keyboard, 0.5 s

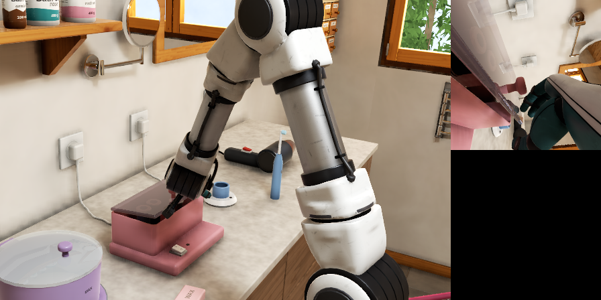R -31 489 1155, 46 63 62, -60 -30 74, 41, tips 15 19 125, 24 75 125, 6 75 125, -10 41 66. Camera 624, 2 32 95, 100 -6 0

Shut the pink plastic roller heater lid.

> d1 f13 x1
